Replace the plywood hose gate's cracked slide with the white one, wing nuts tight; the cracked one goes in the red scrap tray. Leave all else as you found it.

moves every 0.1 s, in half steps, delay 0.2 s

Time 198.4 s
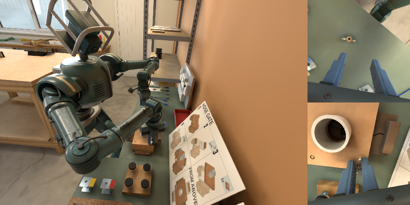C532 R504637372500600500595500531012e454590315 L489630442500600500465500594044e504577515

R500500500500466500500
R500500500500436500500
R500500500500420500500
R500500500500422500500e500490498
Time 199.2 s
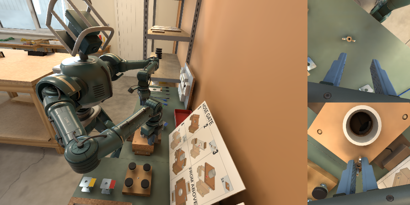C532 R504637372500600500560500580012e454588315 L489630442500600500465500594044e504577515

R500500500500500500528
hold
hold
hold
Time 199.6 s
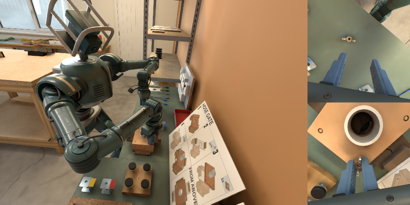C532 R504637372500600500560500580017e454588315 L489630442500600500465500594044e504577515

hold
hold
R490498502
R474496505
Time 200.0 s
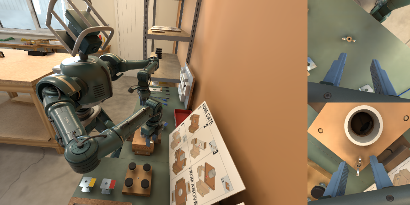C532 R504637372500600500560500580040e454588315 L489630442500600500465500594044e504577515

R462496501
R460498489
R469498475
R479500466
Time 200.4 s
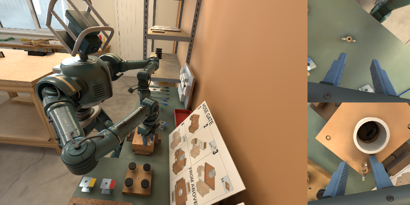C532 R498636372500600500560500580040e450589312 L489630442500600500465500594044e504577515

R503500458
R535500455
R551498467
R548498493
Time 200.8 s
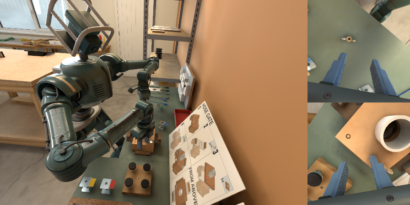C532 R496636365500600500559500580040e445588309 L489630442500600500465500594044e504577515

R536500521
R523500537
R499500542
R467500545
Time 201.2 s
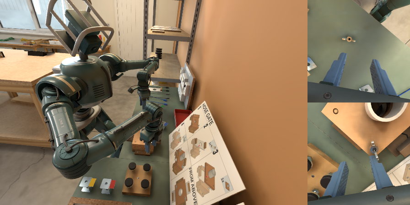C532 R505636363499600500559500580039e450588312 L489630441500600500465500594044e504577515

R449500533e494498496
R450500509
R466500479
R479502466
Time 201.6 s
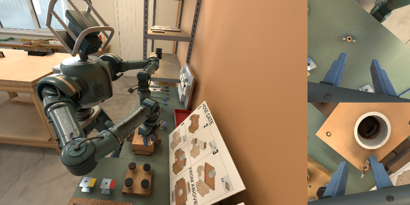C532 R500636371500600500560500580040e452589313 L489630442500600500465500594044e504577515

R501502458
R533500453
R551500467
R550500493
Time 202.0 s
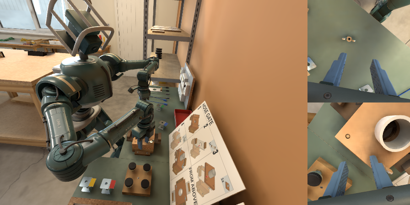C532 R496636366500600500559500580040e446588309 L489630442500600500465500594044e504577515

R536500521
R521498534
R499498542
R467500547
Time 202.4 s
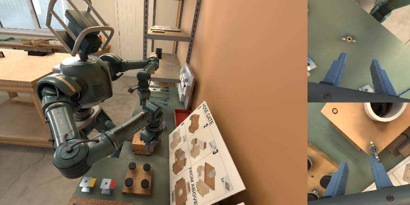C532 R505636363499600500559500580039e450588312 L489630442500600500465500594044e504577515

R449500533
R450500507e480498486
R464500481e471494477
R479502466e469494477
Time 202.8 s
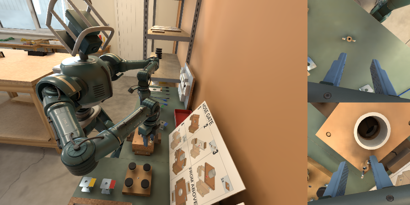C532 R499636372500600500559500580040e450589312 L489630442500600500465500594044e504577515

R489502466
hold
R500500496
hold
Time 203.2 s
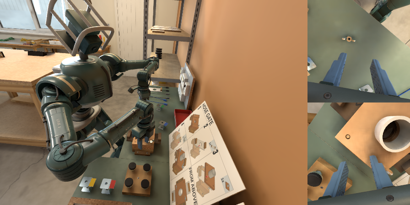C532 R495636366500600500560500580040e445588309 L489630442500600500465500594044e504577515

hold
R524500481
R549500467
R556500481
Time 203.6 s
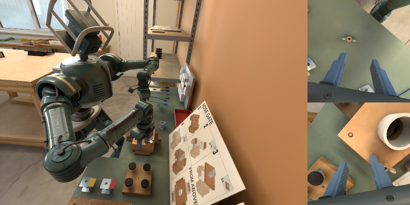C532 R495636365500600500559500581039e445588309 L489630442500600500465500594044e504577515

R544500507
R527498529
R513498538
R483500544
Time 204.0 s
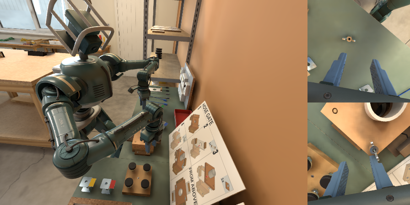C532 R505636363499600500559501580039e449588311 L489630442500600500465500594044e504577515

R455500543
R448500521
R456500493
R471502471e469490475
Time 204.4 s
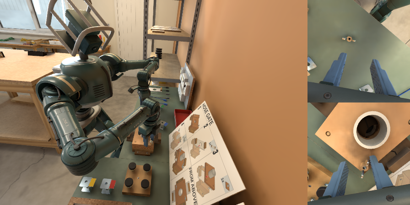C532 R500636372500600500559500580040e452589314 L489630442500600500465500594044e504577515

R485502460e469492477
R515500454e482494488
R545500457
R552500479
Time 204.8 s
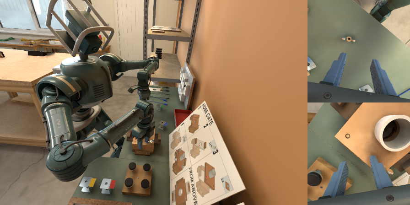C532 R495636365500600500559500580040e446588309 L489630442500600500465500594044e504577515

R544500507
R525498529
R513500534
R507500534
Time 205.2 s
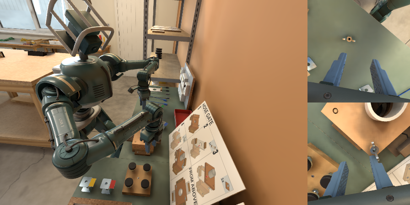C532 R505636364499600500559501580039e450588312 L489630442500600500465500594044e504577515

R505500528
R495500524
R486500518
R488500510
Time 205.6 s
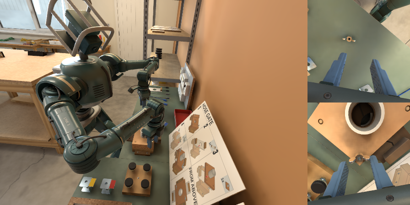C532 R506636369500600500560500580040e454588315 L489630442500600500465500594044e504577515

hold
hold
R500500500500500500460
hold
hold
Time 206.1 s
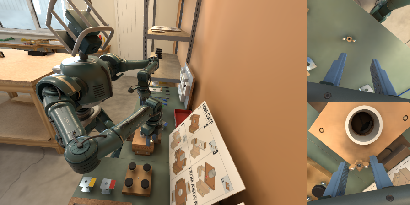C532 R504636371500600500560500580040e454589315 L489630442500600500465500594044e504577515

hold
R500500500500494500500
R500498500500464500500
R500498500498432500500
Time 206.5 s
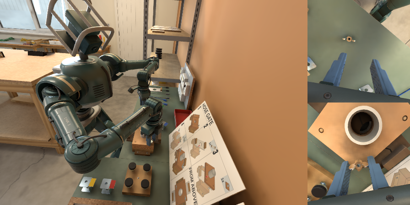C532 R504636372500600500559500581032e454589315 L489630442500600500465500594044e504577515

R500496500498418500500
R500496500500414500500e500488498
R500494500500414500500
R500494498498420500500
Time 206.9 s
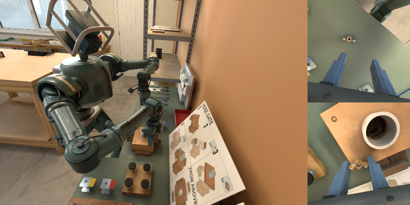C532 R504636372500600500513500599032e454588315 L489630442500600500465500594044e504577515

R500498500500450500500
R500500500500482500500
hold
hold
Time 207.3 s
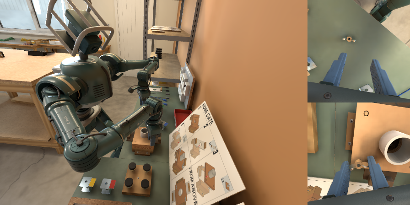C532 R504635371500600500467500595032e454587315 L489630442500600500465500594044e504577515

R498490496500492500500
R496480490500480500500
R490480482500460500500
R487488474500442500500
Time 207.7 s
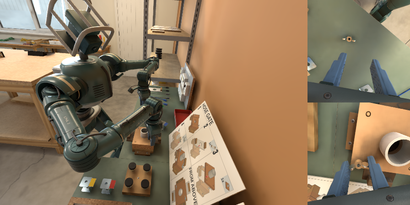C532 R504635371500600500465500594032e454586315 L489630442500600500465500594044e504577515

R487494468500434498500
R485498466500430498500e469494477
R485504466500428500500e469492477
R485512466500428500500
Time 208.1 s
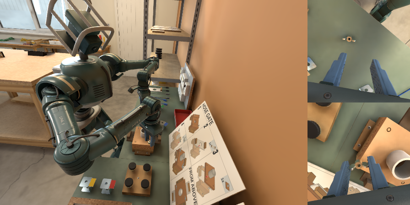C532 R502631365501600500427501569032e448585310 L489630442500600500465500594044e504576515

R485532466500428500500
R487552470500434500500
R490570480500454500500
R496578488500476498500
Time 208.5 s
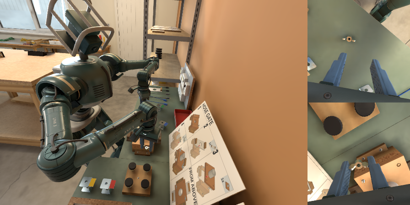C532 R499635358501600501404500528032e442585307 L489630442500600500465500594044e504577515

R498566494
R500544498
R500524500
R500510502500500500514
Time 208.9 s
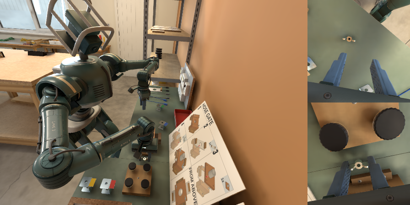C532 R497651355501600501400501505032e439592306 L489630442500600500465500594044e504577515

R500506500500500500512
hold
hold
hold
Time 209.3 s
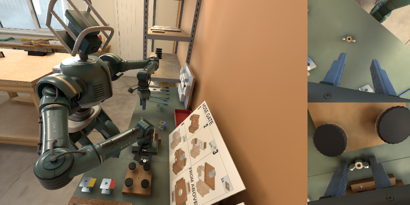C532 R498653355501600501400501505043e439592306 L489630442500600500465500594044e504577515

hold
R496482500
R496456500
R500428502e504464496
R500416506500500500503
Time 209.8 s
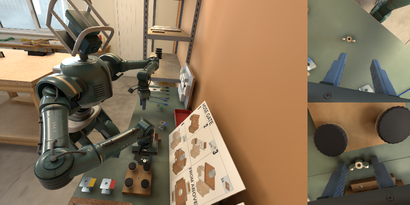C532 R497652355501600501400501505044e439592306 L489630442500600500465500594044e504577515

R500414518
R497420536500500502506
R495440558
R494464578498498500505
